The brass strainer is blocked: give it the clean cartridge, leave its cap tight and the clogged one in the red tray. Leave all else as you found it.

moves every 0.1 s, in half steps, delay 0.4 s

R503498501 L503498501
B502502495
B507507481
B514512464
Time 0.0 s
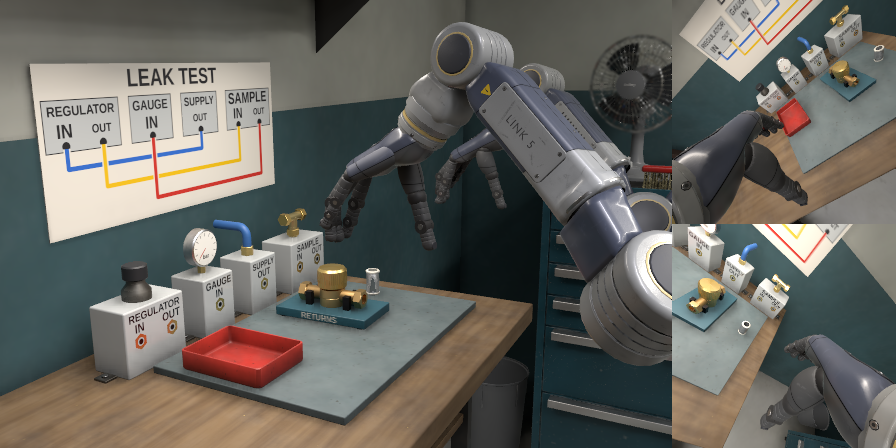C513 R560564560500600500415500553096t515488623i521606624m504606625r487607622l472604602e615566503 L514554453500600500585500447096t515512623i521394624m504394625r487393622l472396602e568553389

B520517449
B524520440
R501502502 B525522437
B524520441
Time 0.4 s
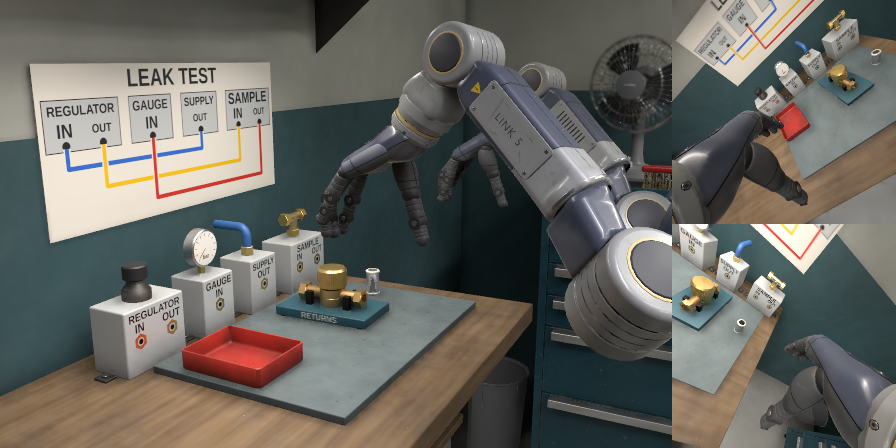C513 R562564563500600500417500556096t515488623i521606624m504606625r487607622l472604602e614566504 L512553458500600500583500444096t515512623i521394624m504394625r487393622l472396602e564553391

B520517449
B514512463
B507506481
hold
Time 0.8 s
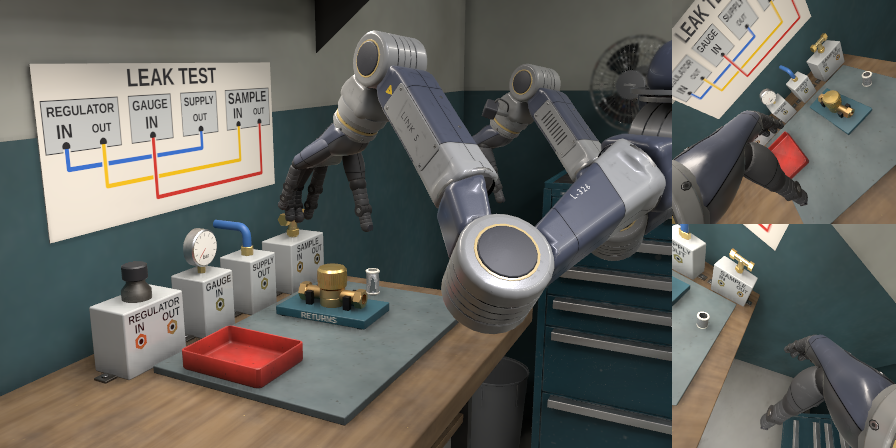C513 R566565581501600500430501572096t515488623i521606624m504606625r487607622l472604602e607566513 L496554488501600500570499428096t515512623i521394624m504394625r487393622l472396602e533553413

hold
hold
hold
hold
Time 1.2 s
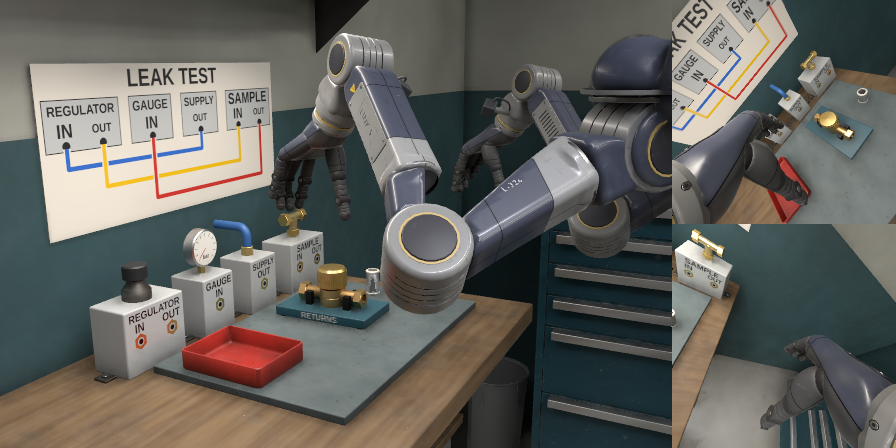C513 R570565587500600500435500576096t515488623i521606624m504606625r487607622l472604602e605566516 L493554499501600500565499424096t515512623i521394624m504394625r487393622l472396602e524553422

hold
hold
hold
hold
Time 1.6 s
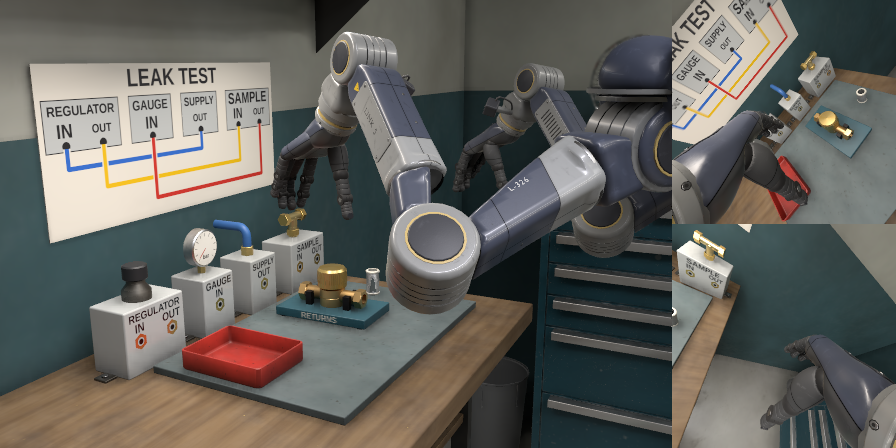C513 R570564587501600500435500576096t515488623i521606624m504606625r487607622l472604602e606566516 L493554499500600500565500424096t515512623i521394624m504394625r487393622l472396602e525553422

Lr500502501
Li501500500m501500500r500525500l501510505
Li502500500m502500500r501555484l504540505
Li502500500r502558458l507562483
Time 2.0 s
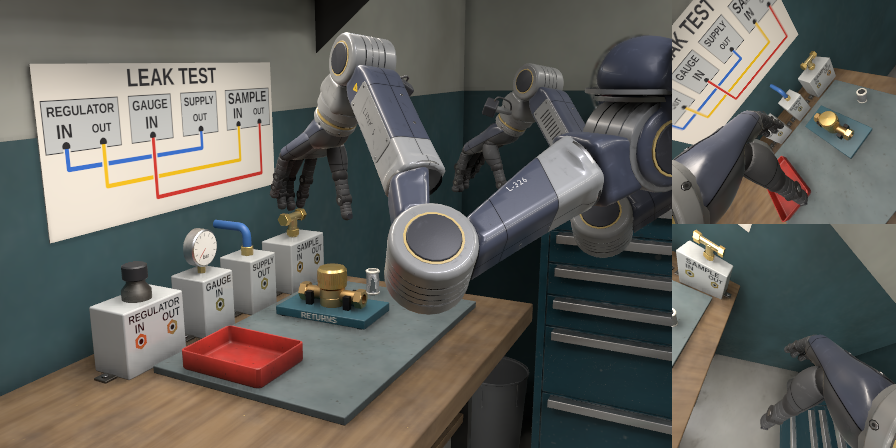C513 R570564587500600500435500576096t515488623i521606624m504606625r487607622l472604602e605566516 L493554499500600500565500424096t515512623i521394624m504394625r487393622l472396602e525553422

Lr502536446l506550456
Lr501512464l503522457
Lr501501486l500502475
Lr500500497l500500494
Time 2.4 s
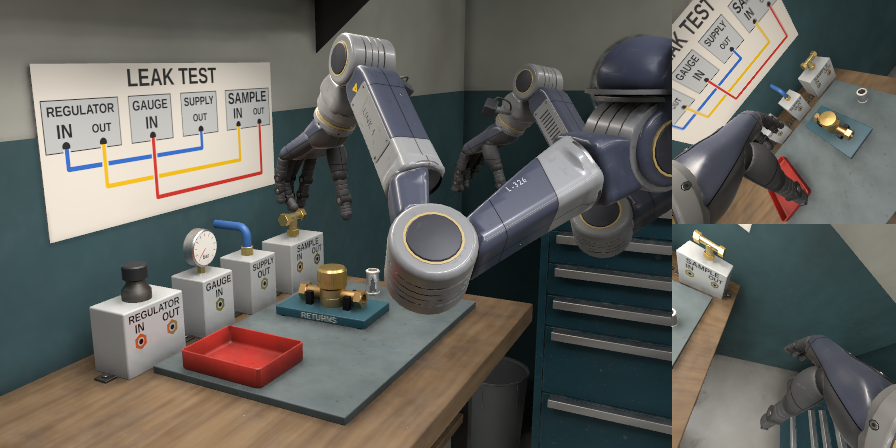C513 R570564587500600500435500576096t515488623i521606624m504606625r487607622l472604602e605566516 L493554499500600500565500424096t515512623i522395624m505394625r488437614l475425609e525553422

L503500501500502500500t500495501i501508501m500505500r500500498l500500496
L504502505500512500500t500488501i500515501m500512500
L505504511497526499500t500488501i500514500m500512500
L505508522495548498500t500487500i500505500m500512500
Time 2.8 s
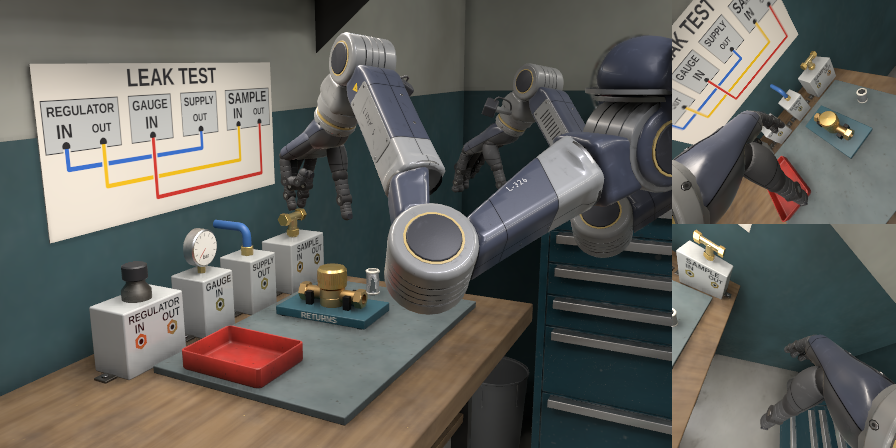C513 R570564587500600500435500576096t515488623i521606624m504606625r487607622l472604602e605566516 L493554499500600500565500424096t515512623i523394624m506394625r490460567l478461562e525553422

L506512530495570498500t500495500i500504500m500505500
L506516536495584498500t500495500m500505500
L508518540494590500500t500495500i500504500m500502500
L510518539494590500500t500488500i500506500m500505500r500499498l501499498e476472557
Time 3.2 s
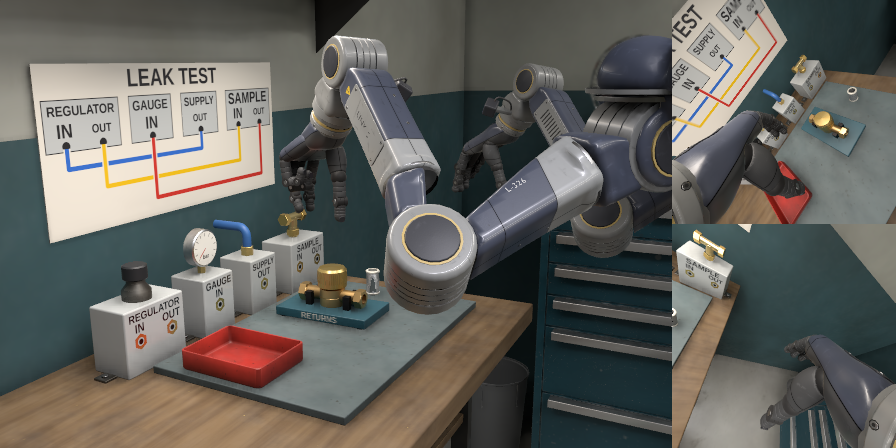C513 R570564587500600500435500576096t515488623i521606624m504606625r487607622l472604602e605566516 L494555502501600498547497412075t515498624i523410625m506407625r490460566l478461559e524553424

L510516539494592502500t499500500i501500500m500501500r500499500l501500500e476464564
L511516539493592505500t500503500i500498500r500500501e478460574
L511518539493592505500l500500501e482448572
L511518539496592506500e484432567
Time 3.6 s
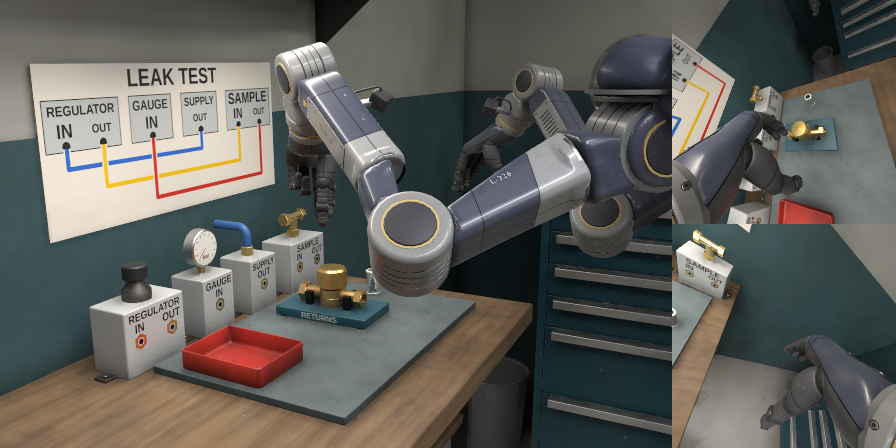C513 R570564587500600500435500576096t515488623i521606624m504606625r487607622l472604602e605566516 L495560510499600492483492402062t515490624i523414625m506412625r490460565l479461559e519549435

L509518537497592508500t500501500e490426571
L508518536497592508500e500436580
L510516535499592507500e508450588
L509520533500592506500e514468583
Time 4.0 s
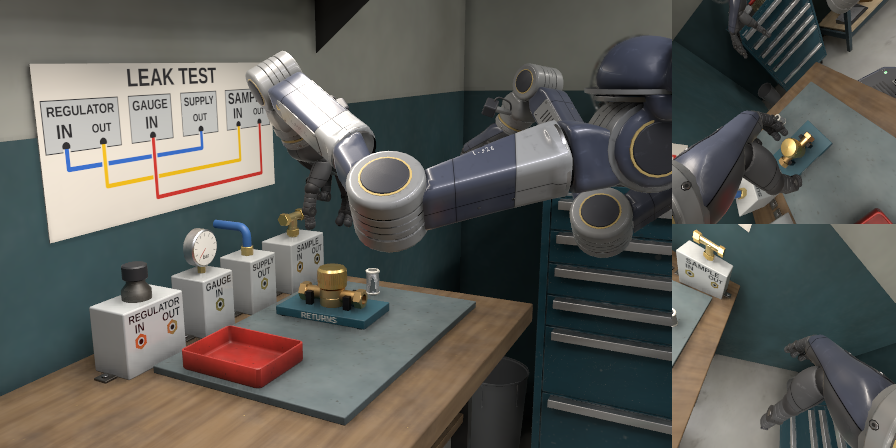C513 R570564587500600500435500576096t515488623i521606624m504606625r487607622l472604602e605566516 L496564519490599491424487437065t515493624i523413625m506413625r490460566l479461560e515538449

L509526529501590508500e518468570
L507534517502586506500e515472552
L502538506501574502500e514488533
L502532499500552500500e508500525
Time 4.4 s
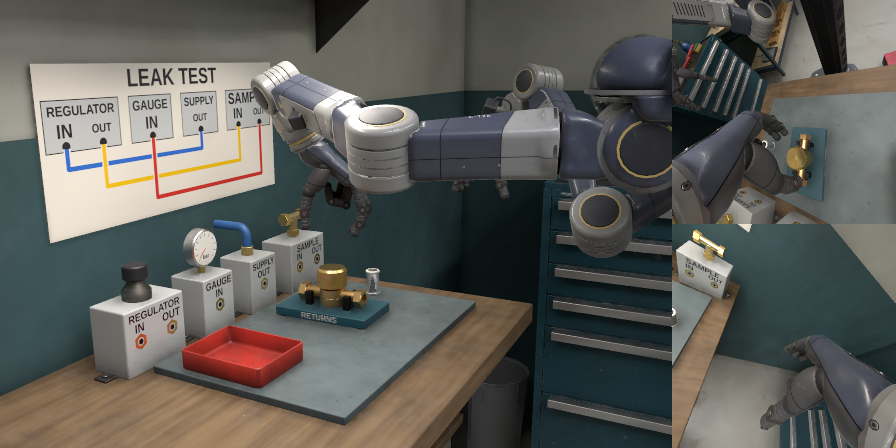C513 R570564587500600500435500576096t515488623i521606624m504606625r487607622l472604602e605566516 L497568527482598500402482501066t515494624i523413625m506413625r490460566l479461560e516527467

L502520499500532500500e506506510
L504508498501516502500e502508506
L504500498e502500504
L504500498500500500500
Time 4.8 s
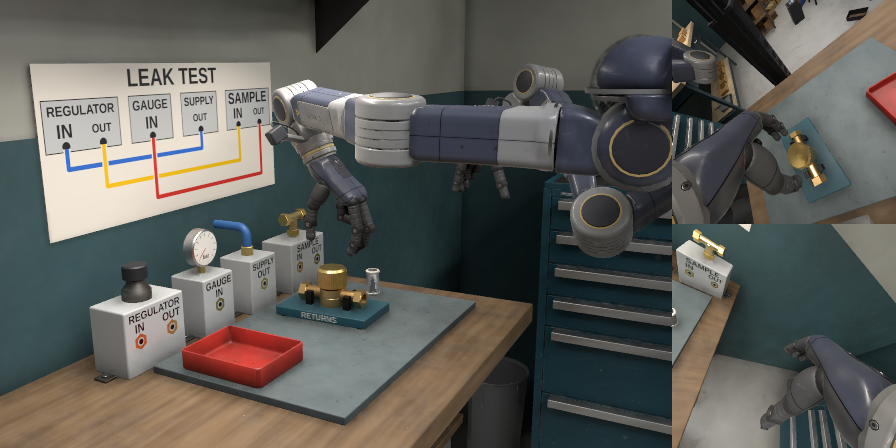C513 R570564587500600500435500576096t515488623i521606624m504606625r487607622l472604602e606566516 L497576529483598510417480551066t515494624i523413625m506413625r490460566l479461560e518523474

hold
L504502500
L504512500
L507524501
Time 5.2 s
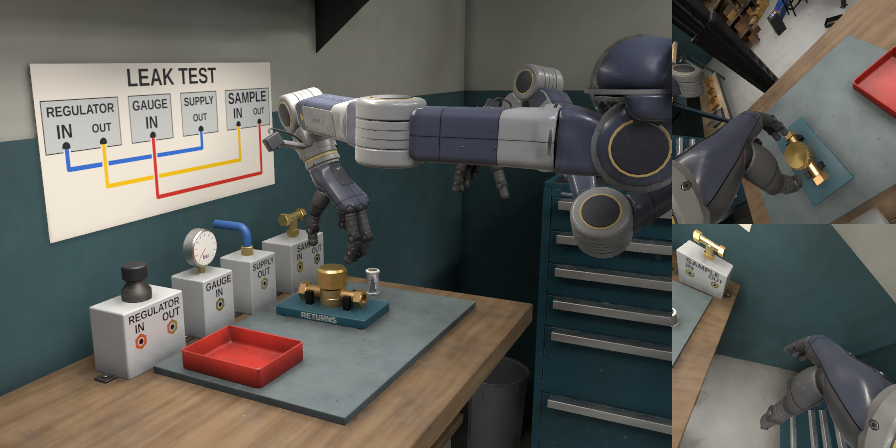C513 R570564587500600500435500576096t515488623i521606624m504606625r487607622l472604602e605566516 L497577529483598512421479557066t515494624i523413625m506413625r490460566l479461560e518524474

L506534500
L506538500t500495500i500505500m500505500
L504536498
L504526498t500495500i500505500m500505500
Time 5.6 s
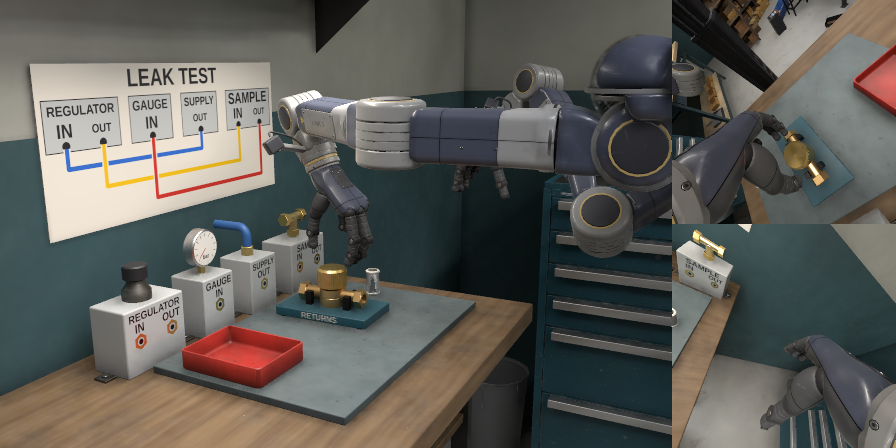C513 R570564587500600500435500576096t515488623i521606624m504606625r487607622l472604602e606566516 L497580530483598512420480557066t515494624i523413625m506413625r490460566l479461560e519526474

L504514500t500496500i500505500m500505500
Lt500496500i500505500m501505500
Lt500496500i500505500m501505500
Lt500501500i500505500m500505500
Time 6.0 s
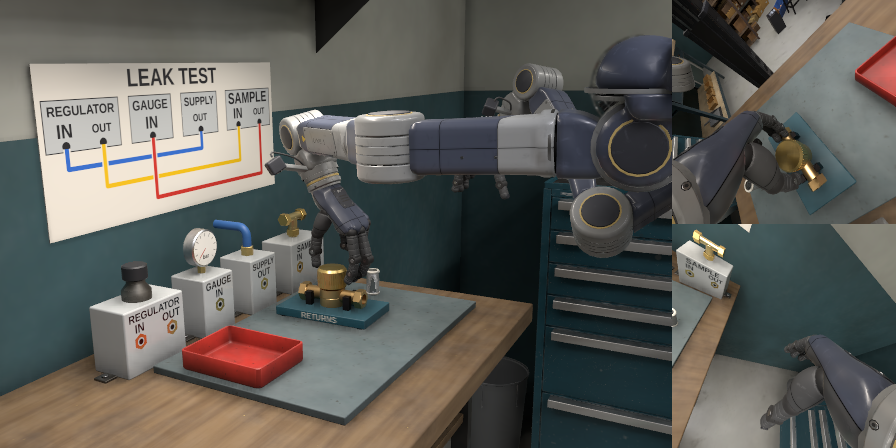C513 R570564587500600500435500576096t515488623i521606624m504606625r487607622l472604602e606566516 L497588530483598512420480557057t515489624i523417625m506417625r490460566l479461560e519530474

Li500505500m500505500
Li501500500m500505500
Li500499500m500505500
Lt500490499i500505499m500504499r500500499
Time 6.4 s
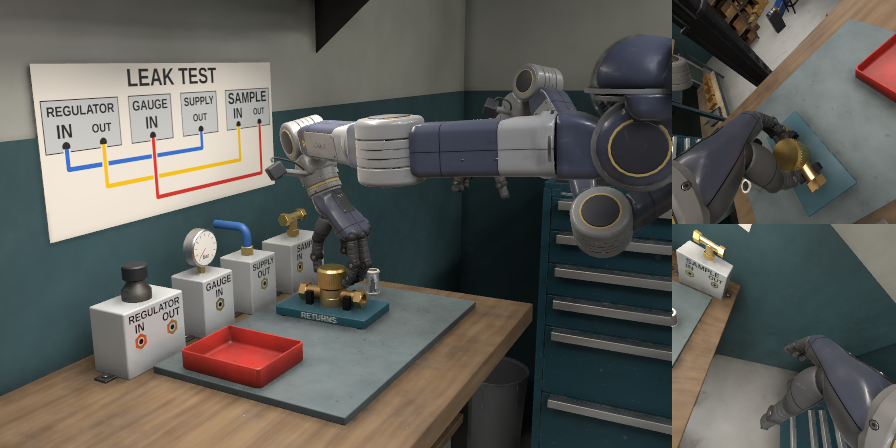C513 R570564587500600500435500576096t515488623i521606624m504606625r487607622l472604602e606566516 L498589530483598512420480557048t515487625i523423625m507424625r490460566l479461560e519530474

L504496498t501475496i499513498m499510496r500500497l500500498
Lt503463490i498519495m499517493l501500497
Lt503462489i498519495m499518493r500500497
Lt504461488i498520495m500519493r500500497l501499497
Lr500500497
Lr500500497l500500498
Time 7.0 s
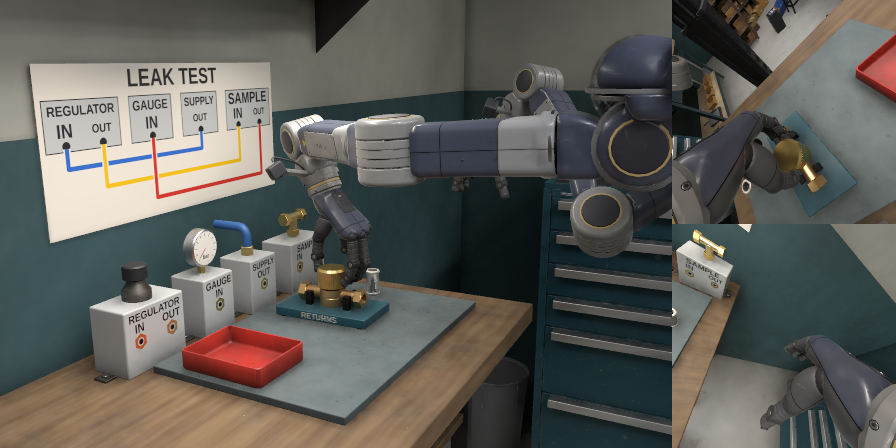C513 R570564587500600500435500576096t515488623i521606624m504606625r487607622l472604602e606566516 L498589530483598512420480557044t515486624i524426625m506428625r490460564l478461558e519530474

L504496498501492502500m499520493r500500497l500500498
L504496498501482502500
L504496500501462502500r500499497l500499498e498500490
L505496502501440502500
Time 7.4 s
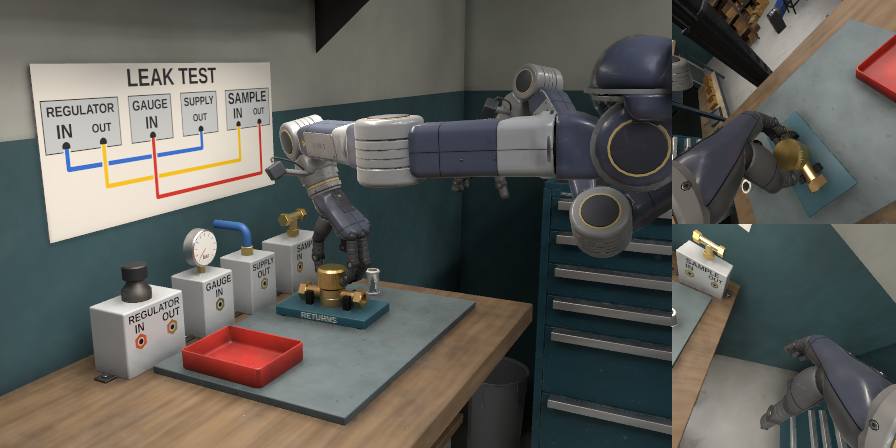C513 R570564587500600500435500576096t515488623i521606624m504606625r487607622l472604602e606566516 L498589530484598512420480557043t515485624i524426625m506428625r490460561l479460555e519530474

L505496502501420502500
L505496502501402502500t505461488i497520495r500499499l500499499e486512456
L503496503501394502500
L503496503501392502500e489512431
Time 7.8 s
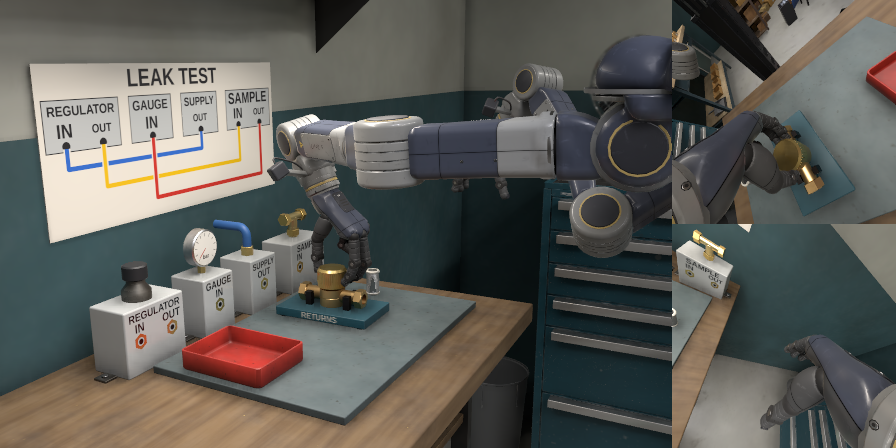C513 R570565587500600500435500576096t515488623i521606624m504606625r487607622l472604602e605566516 L498589530481598508410480539043t514485624i524427625m506428625r490459558l478460552e518531472

L503496503501390502500t506461488m500519493r499498499
L503496501501390502500e495510429
L503496501501392502500
L503496501499392503500e499488444
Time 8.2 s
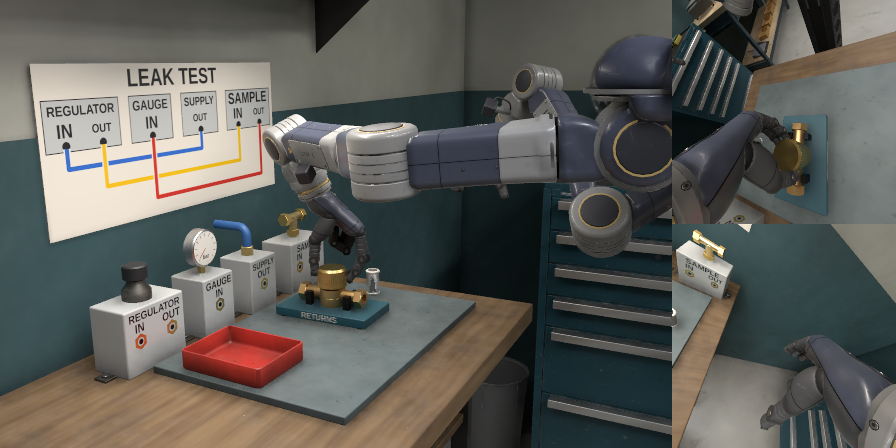C513 R570564587501600500435500576096t515488623i521606624m504606625r487607622l472604602e605566516 L497589531480598495404480479043t513485624i524427625m505428625r490459557l478458551e516533464

L502496499498394501500
L504496498498398501500e501472465
L504496498498400501500
L506496498498400501500e500456494
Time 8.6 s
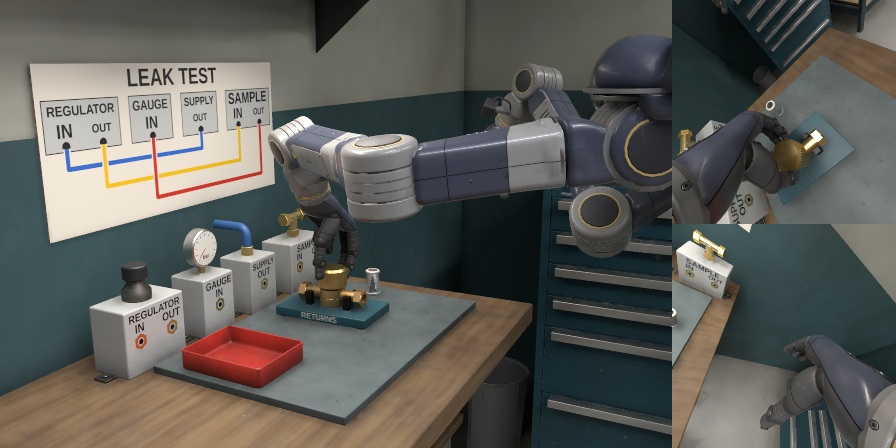C513 R570564587501600500435500576096t515488623i521606624m504606625r487607622l472604602e606566516 L497589531492598481460480411043t513485624i523427625m505428625r490457556l478458551e515534445

L506496498498400501500t508461488e497476510
L506496498497400499500
L507496497497398499500
L507496497497394499500
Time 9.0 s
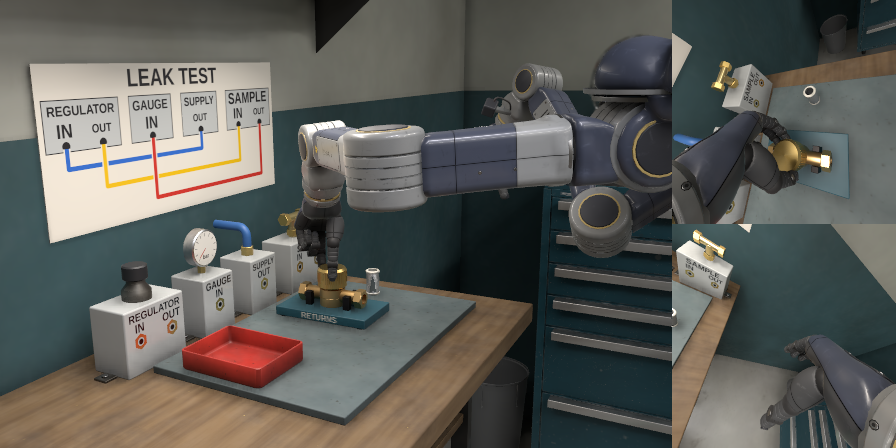C513 R570564587501600500435500576096t515488623i521606624m504606625r487607622l472604602e605566516 L496589531508598481533479408043t513485624i523426625m505427625r489457556l478458551e515527439

L508496499497392499500e498490564
L510496498497392499500e500496569
L510496498499392498500e503492572
L510496498499392498500e506496569
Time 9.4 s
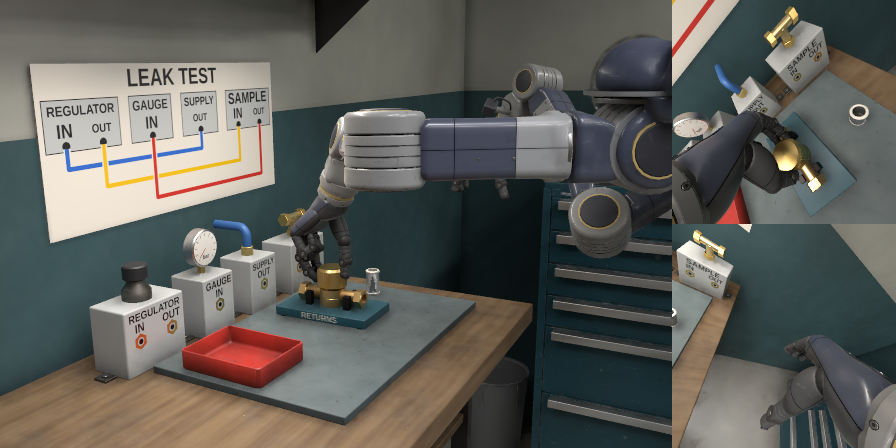C513 R570564587501600500435500576096t515488623i521606624m504606625r487607622l472604602e605566516 L496589530519598492588480457043t514484624i523426625m505427625r489457556l478458551e514525445

L511496500499392498500e509508570
L511496500501392497500e510518563
L510496503501396497500e511520554
L510496503501414497500e510514541
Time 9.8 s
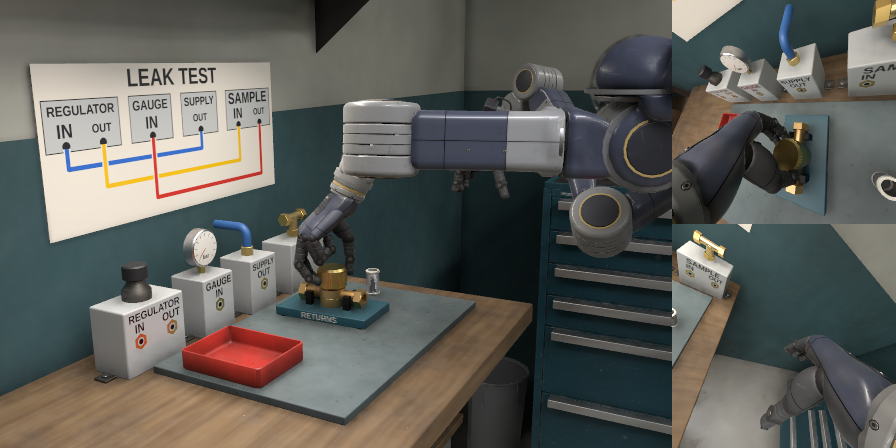C513 R570564587500600500435500576096t515488623i521606624m504606625r487607622l472604602e605566516 L496589529520598506594480526043t515484624i523426625m505427625r489457556l478458551e515524455

L508496503502438499500t504472493i498516496m500514495e507504532
L505496502502462499500t501492499i499505499m500504499
L505496502502484499500t500501500i500499500m500499500
L503498503502506499500t500502500i500498500m500498500
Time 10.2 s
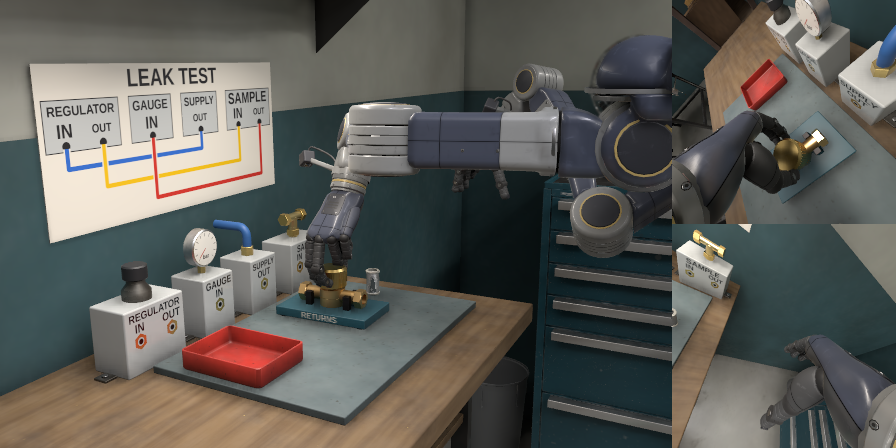C513 R570564587500600500435500576096t515488623i521606624m504606625r487607622l472604602e605566516 L497588529508598518540480590043t515484624i523426626m505427625r489457556l478458551e517527469

L503498501502526499500t500503500i500497500m500497500
L501498502502552499500t500504500i500497500m500496500e495488483
L498498501500574500500t500508500i500491500m501489500r500501502l500500503
L499498503500592500500t500505500i500490500m501489499r500502506l501502505e492480464
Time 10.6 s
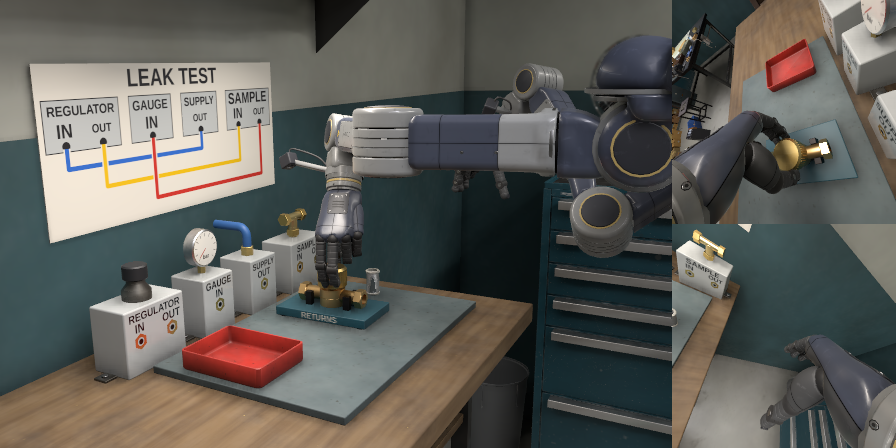C513 R570564587500600500435500576096t515488623i521606624m504606625r487607622l472604602e605566516 L497588529504598520518480596045t515486624i523424626m505426626r489457556l478458551e517527471

L499498503500606500500t500502500i500495500m501493499r500501504l500501503
L499498503500612500500i500501500m500499500r500501506l501502505e492484443
L500498504502612499500t500499500m500502500r500501505
L502498506502612499500e496494437
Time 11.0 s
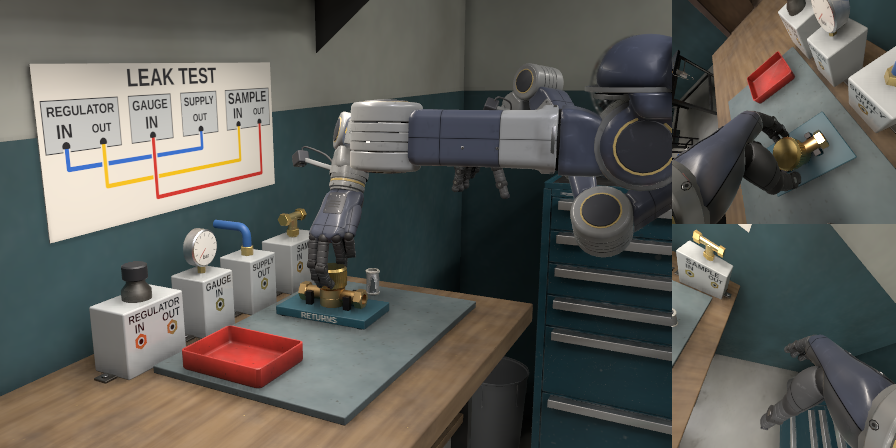C513 R570564587500600500435500576096t515488623i521606624m504606625r487607622l472604602e606566516 L497588530513598516558479579060t515492624i523416626m506417626r490458557l478458553e516524465

L504498505501612502500l500500501
L504498505501610502500r500500501l500500501
L506498504502606499500e502518456
L506498504502602499500
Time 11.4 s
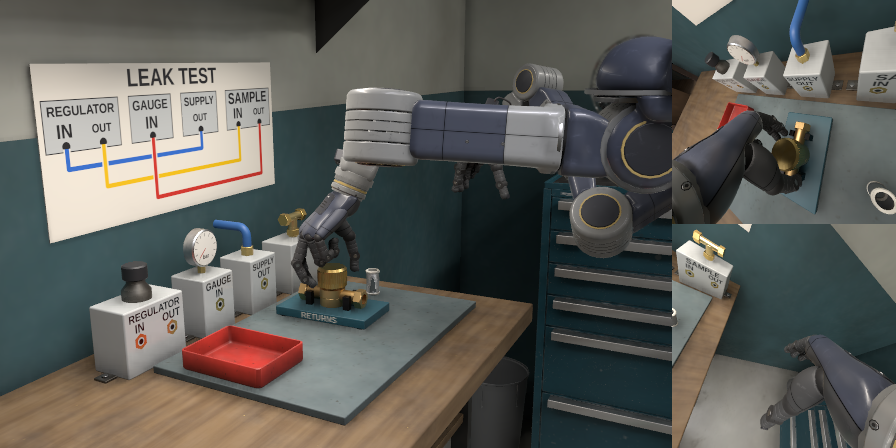C513 R570564587500600500435500576096t515488623i521606624m504606625r487607622l472604602e605566516 L496588530522598502597478508063t515492624i523414626m506414625r490460565l479461559e515521451

L505496502500600500500
L505498502500598500500e501532491
L507500501502598499500
L507498501502600499500
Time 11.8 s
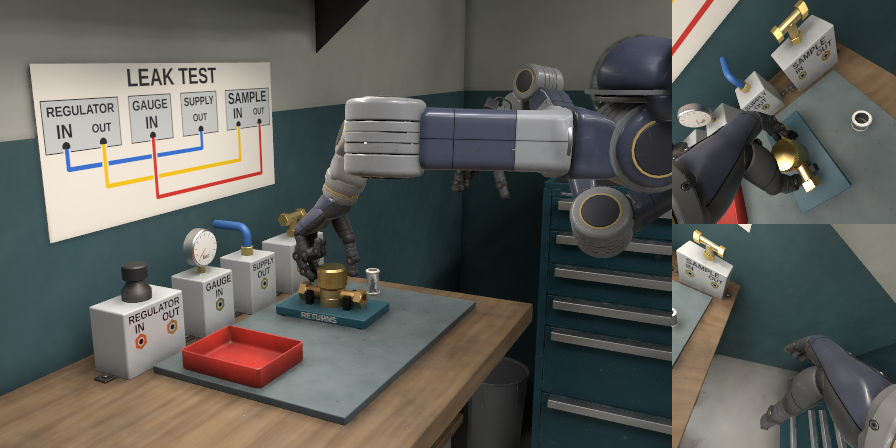C513 R570565587500600500435500576096t515488623i521606624m504606625r487607622l472604602e605566516 L497588530516598485572479434062t515492624i523414626m506415625r490460566l478461560e515525441

L508500499500604500500e499526535
L508500499501608502500e499516550
L508498499501612502500e500512565
L509498496500612500500e502504575
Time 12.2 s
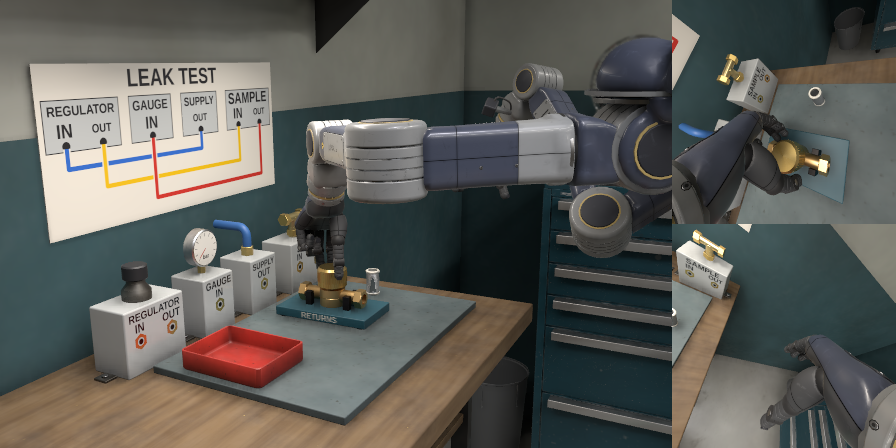C513 R570564587500600500435500576096t515488623i521606624m504606625r487607622l472604602e605566516 L497588531502598479508479403062t515492624i523414626m506415625r490460566l478461560e515533442

L507498495500612500500e506494578
L504498494501614502500e508486579
L504498494501614502500
L504498494500604500500t500495500i500504500m500505500
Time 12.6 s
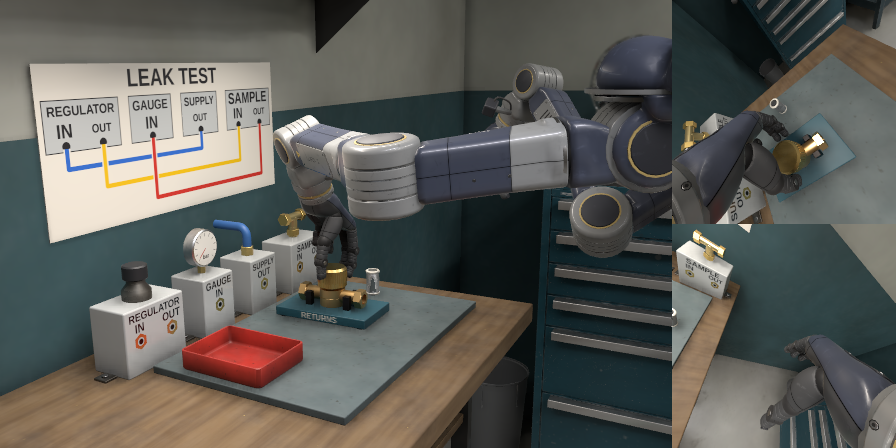C513 R570564587500600500435500576096t515488623i521606624m504606625r487607622l472604602e606566516 L498588531486598485434479428062t515492624i523414626m506415625r490460566l478461560e515535454

L504498494498584501500e512484556
L502498495499560503500t500495500i500504500m500505500
L501498497499530503500t500501500i500504500m500505500
L504498500500508500500i500505500m500505500
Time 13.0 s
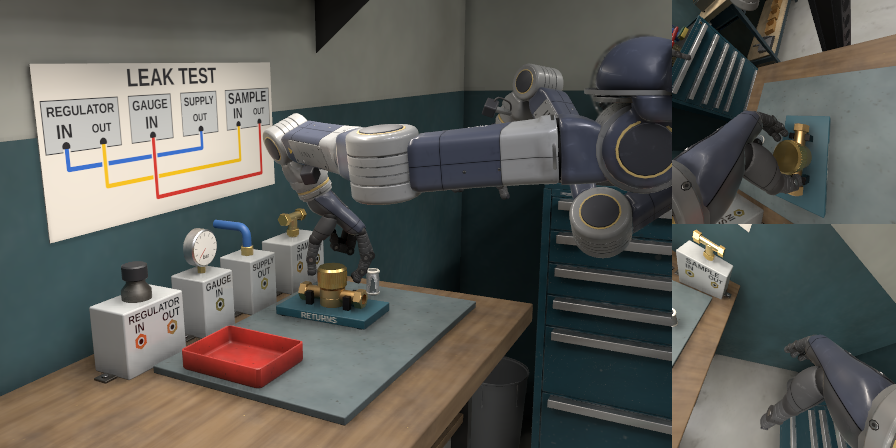C513 R570564587500600500435500576096t515488623i521606624m504606625r487607622l472604602e605566516 L498588530480598501402480502062t515492624i523415626m506415625r490460566l478461560e517532468

Li500505500m500505500
Li500505500m500505500
L502498499i500506500m500505500
L502498499500492500500i500506500m500505500
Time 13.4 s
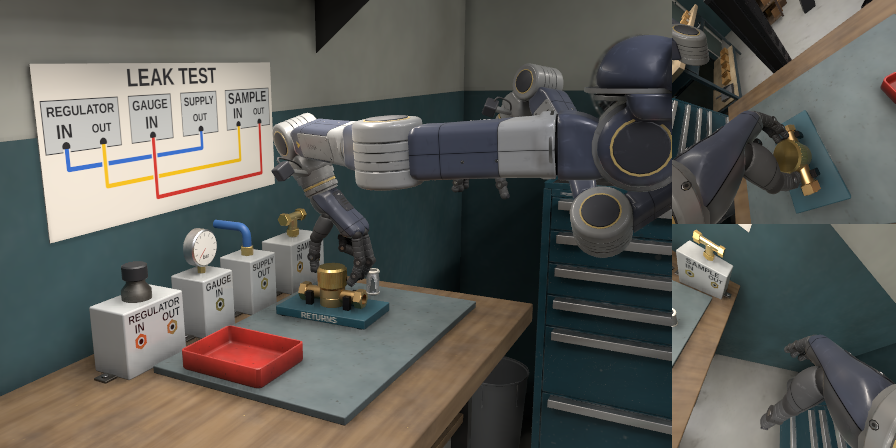C513 R570564587500600500435500576096t515488623i521606624m504606625r487607622l472604602e606566516 L498588530481598508410480537053t515489624i523420626m506422625r490460566l478461560e518531472

L499500498500480500500t500495500i500503499m500501500
L498500501501462502500t500487499i499506498m500504498r500500498l501500498
L499500503499440503500t501480498i499509498m500508497r500500497
L500498504500418500500t502481498i499511498m500510497l501499497e491510463
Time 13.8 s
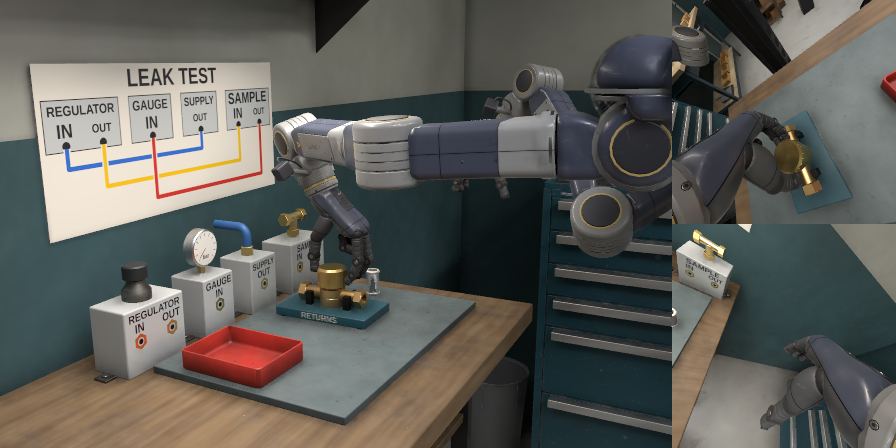C513 R570564587500600500435500576096t515488623i521606624m504606625r487607622l472604602e606566516 L498588530481598508409480537049t515490624i523425626m506427625r490460566l478461560e518531472

L500498504500400500500t503480497i499513498m500512497r500500497
L499498503501392502500r500500497l501500497e488508429
L499498503501390502500l500500498
L498498501500388500500r500500497l500500498
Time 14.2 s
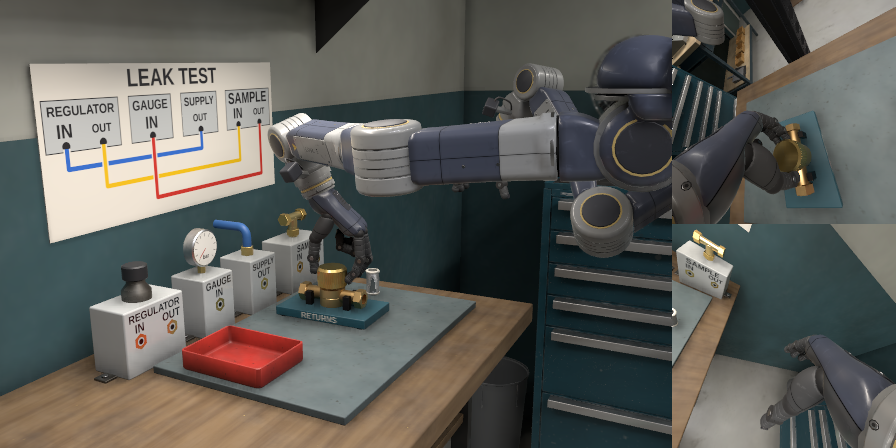C513 R570564587500600500435500576096t515488623i521606624m504606625r487607622l472604602e606566516 L498588530480598500402480503045t514486624i524426625m506427625r490460564l479461558e516533467

L497498499500388500500e498500436
L497498499499392503500t504480497r500499497l500499498
L498498496499394503500e500476457
L498498496500396500500
